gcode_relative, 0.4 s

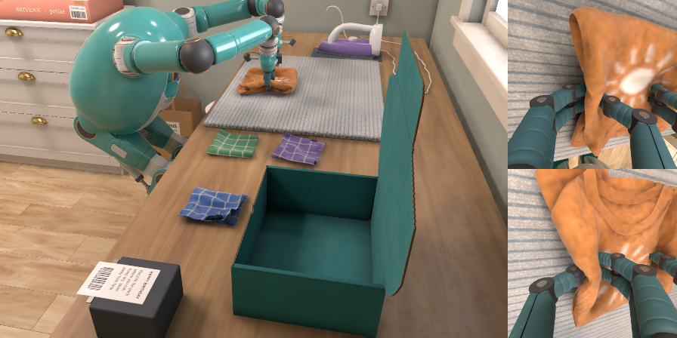R 528 -56 805, -5 32 -95, -11 94 33, 3, tips 0 -8 142, 12 12 145, -12 13 145. L 520 69 804, 4 -30 -95, 11 -95 30, 3, tips 0 10 143, 12 -9 144, -12 -10 144. Base. Camera 807 -1526 1382, -19 83 -53, 98 22 0

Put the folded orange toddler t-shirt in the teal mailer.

T1 G91 G1 X0.9 Y-0.2 Z23.4 A-0.5 B-0.2 C0.1 S0.0
T2 G91 G1 X-0.1 Y0.0 Z23.0 A0.9 B0.2 C0.0 S0.0
